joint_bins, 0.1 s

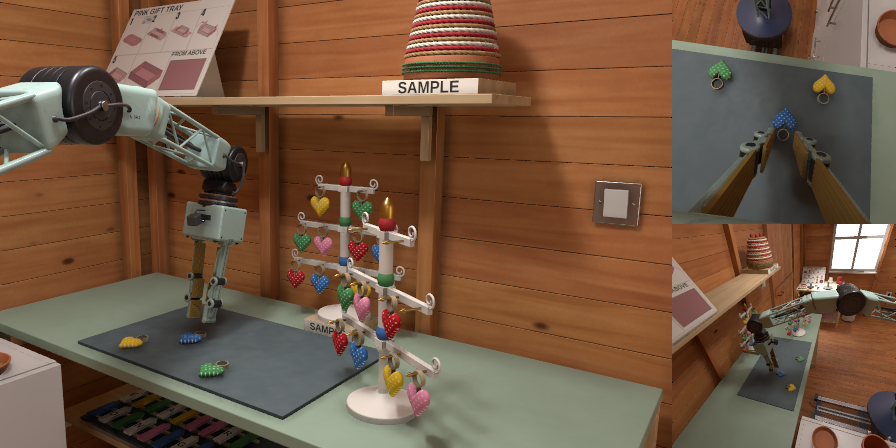R joints -15 70 41 4 82 14, 997 290 74, -22 1 -97, 0 100 1, 38. Torso joints 157. Base. Camera 81 -736 510, 80 57 -17, 58 -81 1

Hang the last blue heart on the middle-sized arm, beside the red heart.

128 129 129 128 126 128 56 128 128 128 128
